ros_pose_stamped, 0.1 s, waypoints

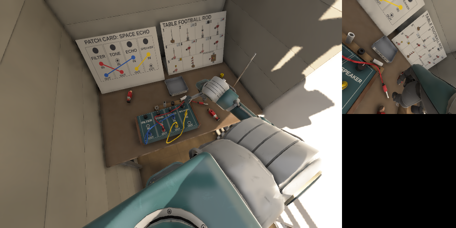R 359 -375 845, -9 -26 -96, 97 -25 -2, 14, tips 15 27 124, 15 67 125, 6 43 74, -10 41 66, -21 39 59. Head -30 63. Camera 105 -36 1397, 39 -22 -89, -50 -87 0
pose: {position: {x: 0.3587, y: -0.3754, z: 0.8447}, orientation: {x: 0.781, y: 0.609, z: -0.116, w: 0.078}}
gripper: {position: 0.0135}
thumb: {thumb_x: 0.0147, thumb_y: 0.0267, thumb_z: 0.1243}
index: {index_x: 0.0149, index_y: 0.0669, index_z: 0.1254}
middle: {middle_x: 0.0061, middle_y: 0.0435, middle_z: 0.0743}
ring: {ring_x: -0.0099, ring_y: 0.0405, ring_z: 0.0661}
little: {little_x: -0.0215, little_y: 0.0391, little_z: 0.0595}
head: {pan: -0.522, tilt: 1.098}

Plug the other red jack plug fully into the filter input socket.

pose: {position: {x: 0.3554, y: -0.3851, z: 0.8347}, orientation: {x: 0.847, y: 0.485, z: -0.192, w: 0.097}}
gripper: {position: 0.0146}
thumb: {thumb_x: 0.0143, thumb_y: 0.0262, thumb_z: 0.1239}
index: {index_x: 0.0147, index_y: 0.0673, index_z: 0.1260}
middle: {middle_x: 0.0057, middle_y: 0.0439, middle_z: 0.0744}
ring: {ring_x: -0.0099, ring_y: 0.0406, ring_z: 0.0655}
little: {little_x: -0.0209, little_y: 0.0397, little_z: 0.0597}
head: {pan: -0.509, tilt: 1.096}
